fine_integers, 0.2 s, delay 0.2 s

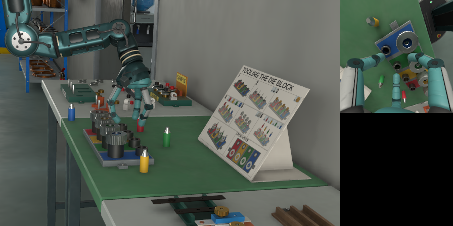R 409 -105 920, -2 1 -100, -50 87 2, 62, tips 0 -39 153, 34 20 152, -34 19 152. Base. Camera 25 -1561 1296, 31 92 -23, 95 -31 6
40890,-10491,91969,8031,-30205,-181,6158,0,-3938,15258,3387,1955,15215,-3359,1939,15205,0,0,0

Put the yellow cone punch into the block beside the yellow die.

41863,-19982,90227,4331,-31089,3,6215,0,-3894,15202,3418,1958,15217,-3308,1952,15205,-11,0,3
